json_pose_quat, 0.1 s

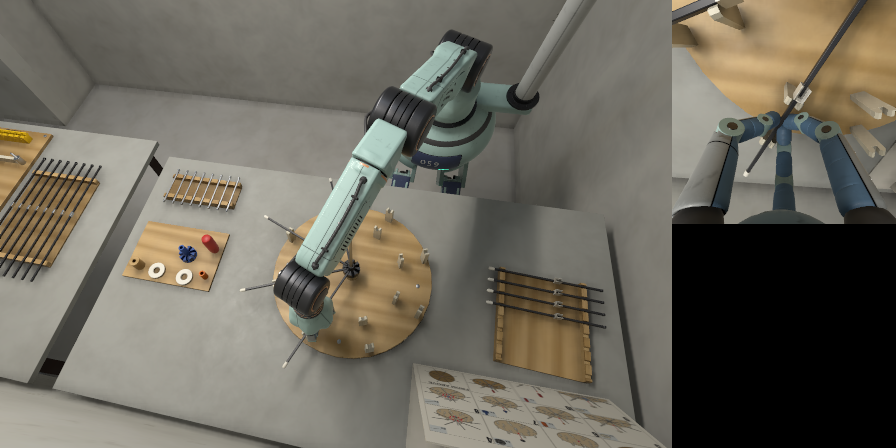R 610 -246 67, 0 0 -100, 39 92 0, 2, tips 0 -13 146, 6 4 146, -6 4 145. Base. Camera 795 -116 929, -46 -14 -88, -19 98 -5
{"arm": {"position": [0.610, -0.246, 0.067], "rotation": [0.001, 0.201, 0.979, -0.002], "gripper": 0.002, "thumb": [0.000, -0.013, 0.146], "index": [0.006, 0.004, 0.146], "middle": [-0.006, 0.004, 0.145]}, "base": [0.000, 0.000, 0.000]}

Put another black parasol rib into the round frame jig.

{"arm": {"position": [0.610, -0.246, 0.066], "gripper": 0.008, "thumb": [0.000, -0.017, 0.146], "index": [0.009, 0.005, 0.146], "middle": [-0.010, 0.005, 0.145]}}
